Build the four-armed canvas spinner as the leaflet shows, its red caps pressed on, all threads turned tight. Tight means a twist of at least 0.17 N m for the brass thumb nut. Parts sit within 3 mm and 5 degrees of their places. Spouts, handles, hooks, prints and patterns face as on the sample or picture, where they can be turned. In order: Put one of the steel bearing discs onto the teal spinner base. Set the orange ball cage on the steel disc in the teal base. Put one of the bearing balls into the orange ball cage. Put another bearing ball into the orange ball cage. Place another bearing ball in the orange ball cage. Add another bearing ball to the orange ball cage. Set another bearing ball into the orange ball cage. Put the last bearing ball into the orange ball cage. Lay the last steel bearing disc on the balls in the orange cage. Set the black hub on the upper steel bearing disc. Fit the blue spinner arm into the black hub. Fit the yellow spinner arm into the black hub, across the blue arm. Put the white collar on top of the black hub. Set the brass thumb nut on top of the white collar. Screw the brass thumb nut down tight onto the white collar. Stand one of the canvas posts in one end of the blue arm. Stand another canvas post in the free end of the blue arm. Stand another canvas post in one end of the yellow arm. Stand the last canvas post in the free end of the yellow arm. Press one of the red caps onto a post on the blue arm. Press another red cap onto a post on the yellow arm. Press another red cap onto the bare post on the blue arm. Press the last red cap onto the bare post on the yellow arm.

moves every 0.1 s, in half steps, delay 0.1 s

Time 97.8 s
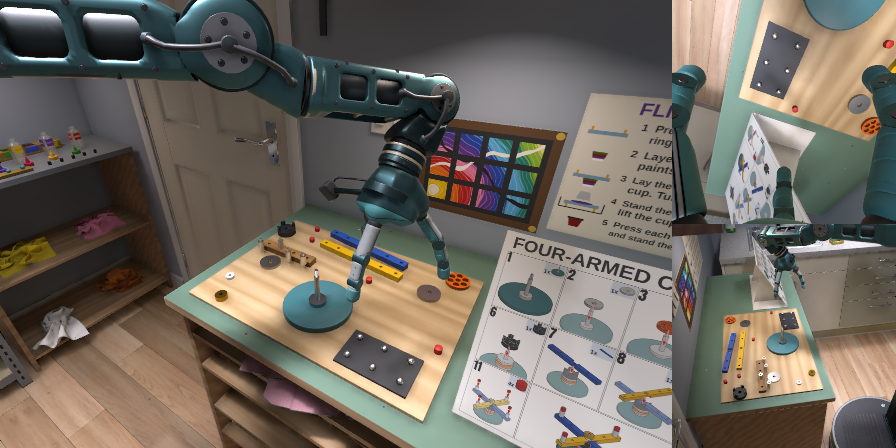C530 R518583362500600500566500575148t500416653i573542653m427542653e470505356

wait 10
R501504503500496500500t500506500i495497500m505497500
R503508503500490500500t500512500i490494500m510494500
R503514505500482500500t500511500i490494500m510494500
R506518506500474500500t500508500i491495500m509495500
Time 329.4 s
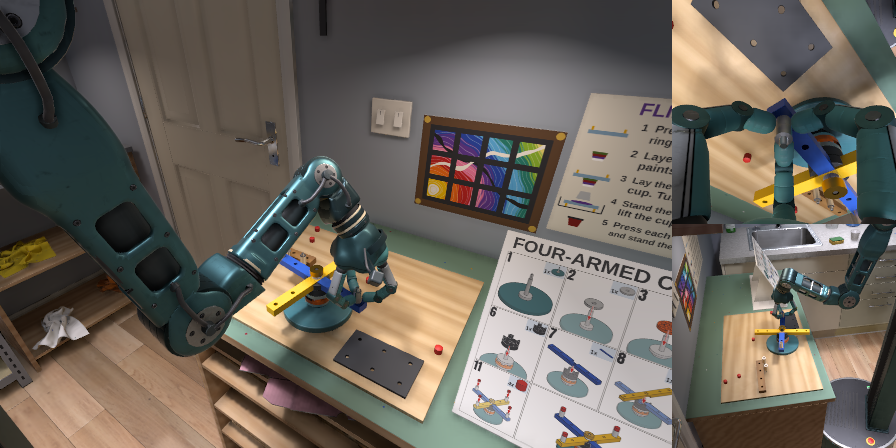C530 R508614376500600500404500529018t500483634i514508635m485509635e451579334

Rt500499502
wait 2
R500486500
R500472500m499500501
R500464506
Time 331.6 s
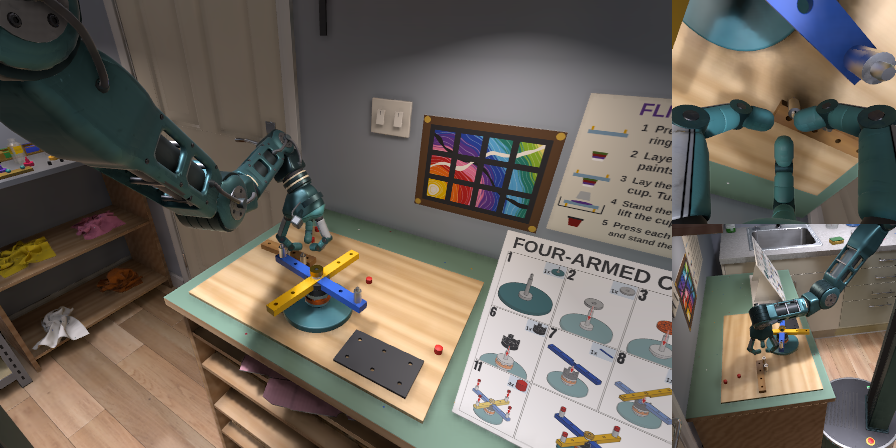C530 R479619428500600499418501557022t500481637i516509636m484509637e450560374

hold
hold
hold
R502510501
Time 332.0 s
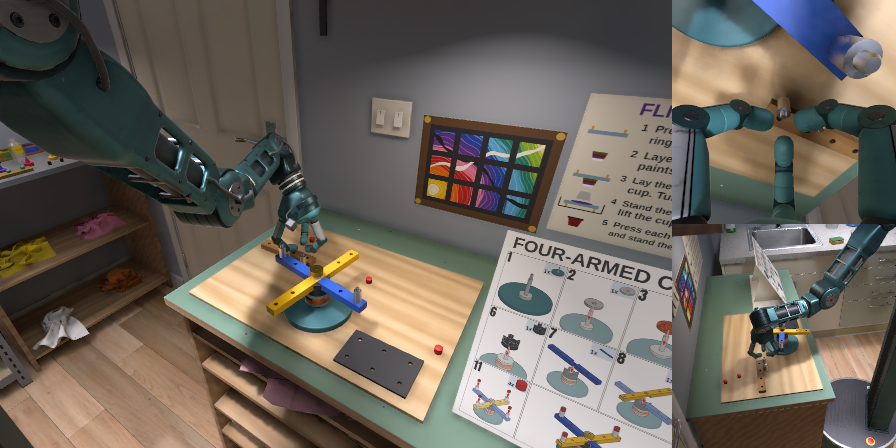C530 R477621429500600500418500557022t500481637i516509636m484510637e449560375

R500522500
R500532500
R500538500
R500534500
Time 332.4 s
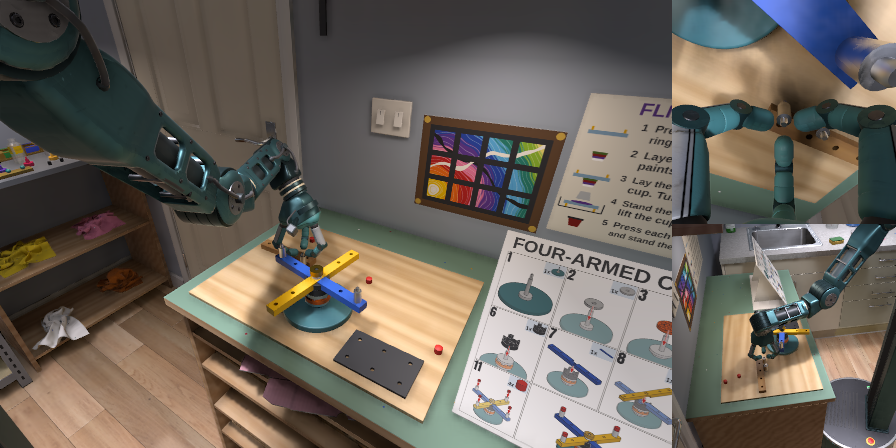C530 R477625429500600500418500557022t500481637i516509636m484510637e450559375

R500524500
R500512500
hold
hold
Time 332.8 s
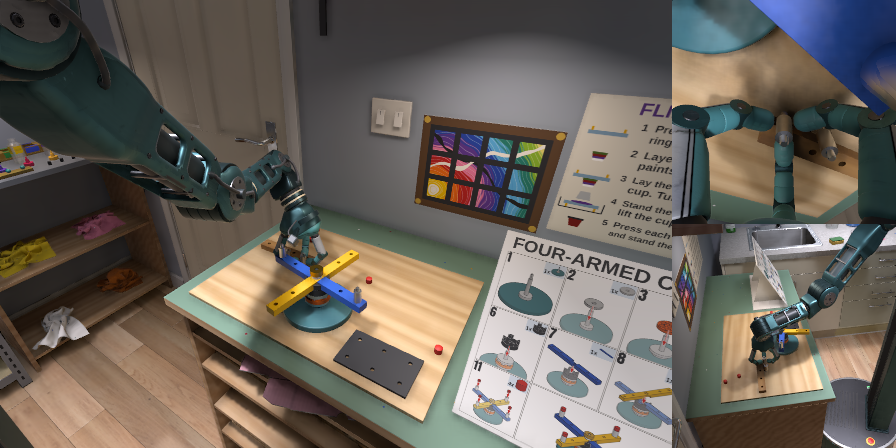C530 R477631429500600500418500557022t500481637i516509636m484510637e450558376

Rt500503500i498499500m503498500
Rt500505500i496498500m505497500
Rt500505500i496498500
Rt500505500i496498500m505497500
Rt500500499i499500500m501499500
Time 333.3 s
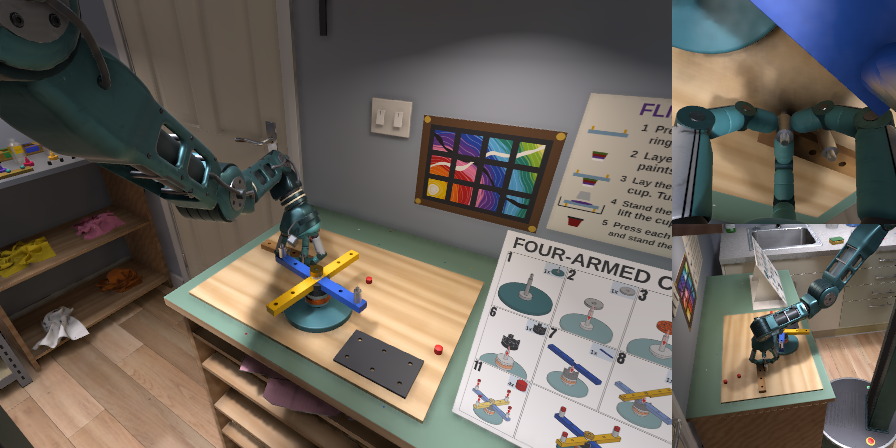C530 R477631429500600500418500557015t500485637i514508636m487508637e450558376

Rt500502498i495497497m505497496
Rt500506495i491495493m509495492
Rt500509494i488493491m512493490
Ri489494492
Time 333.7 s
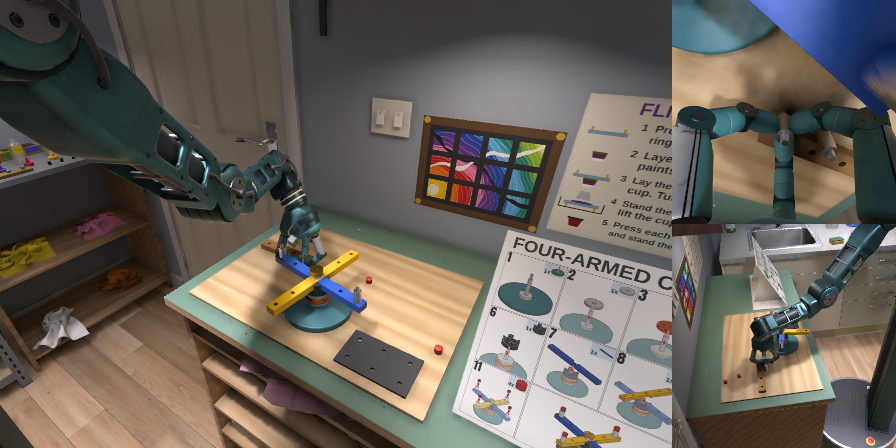C530 R477630429500600500418500557011t500486636i512507636m489507637e450558376

R500498500t500507495
R500494500
R500484500
R502472501
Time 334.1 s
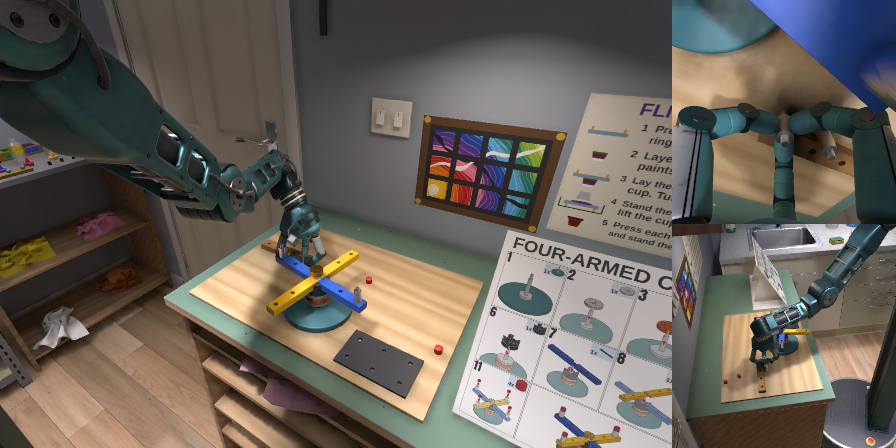C530 R477630429500600500418500557010t500487635i512507636m489506636e450558376

R507460498
R516452491500496500500
R537446479500488500500
R558442466500482500500
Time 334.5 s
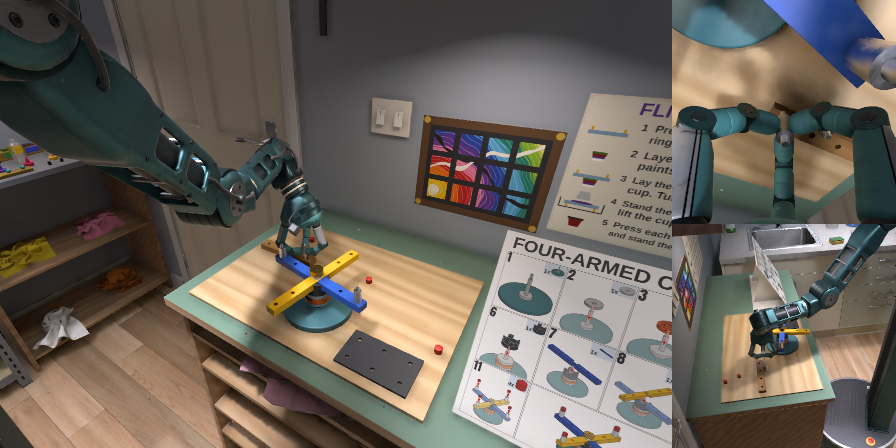C530 R478623429500600500418500557010t500487635i512507636m489506636e450560374

R573444459499478502500
R580454455500474500500
R578466456500474500500
R568478461498478499500
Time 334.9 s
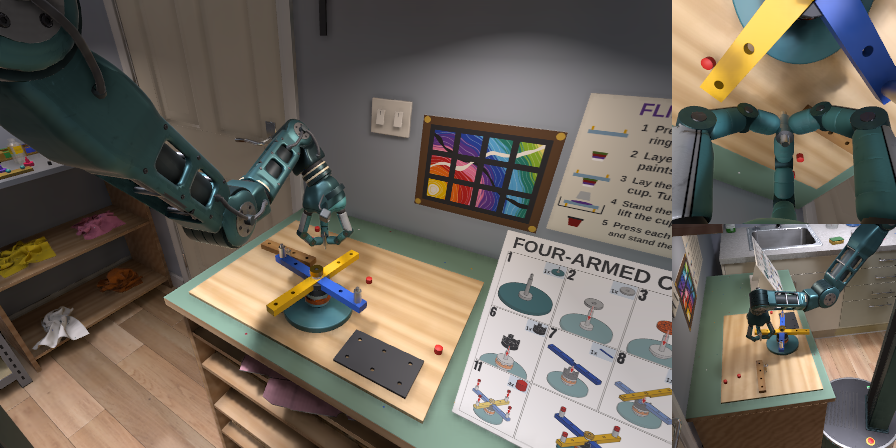C530 R491611422499600500411499545010t500487635i512507636m489506636e456564367

R550492470498484499500
R534502480500488500500
R518504491
hold
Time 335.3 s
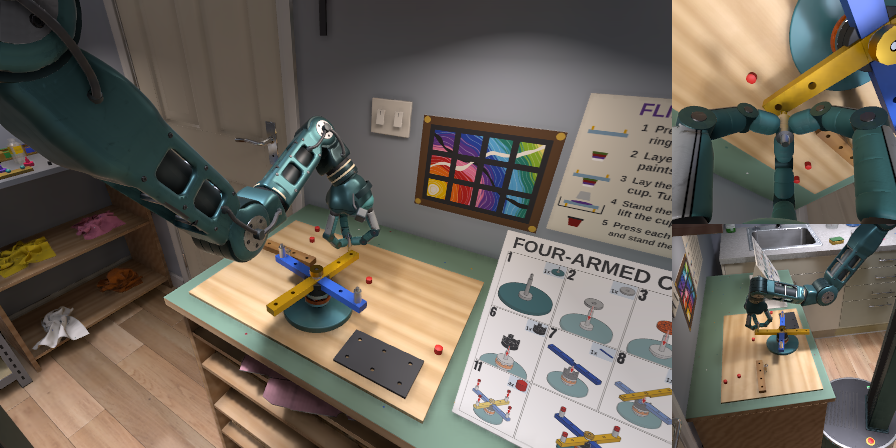C530 R505608414499600500405499530010t500487635i512507636m489506636e460566362

hold
hold
hold
R499504502499500502500t500509494i487492489m513492489
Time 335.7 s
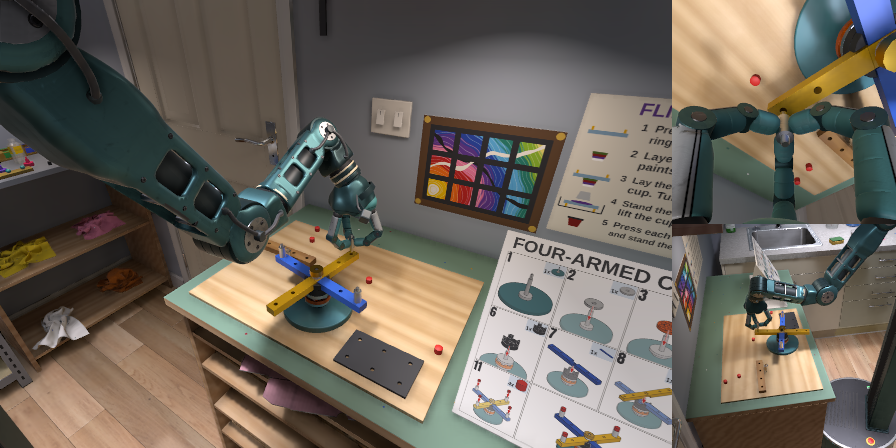C530 R506608414499600500405499530010t500487635i512507636m489506636e460566362

R501506503499500504500t500515489i480488481m520488481
R501510503499500504500t500517486i477486477m523486476
R501516503
R502516501497500503500
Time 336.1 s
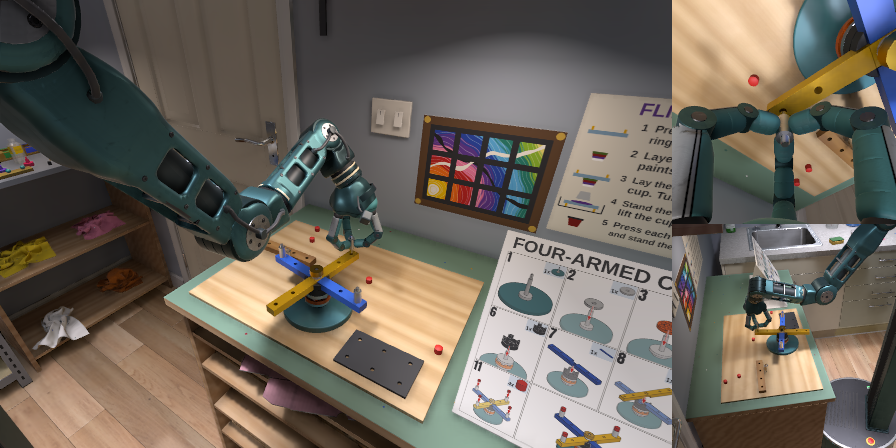C530 R506610414497600499405498530010t500487635i512507635m489506636e461566363

R502510501494500506500
R501508503494500506500
R502512501494500506500
R502518501
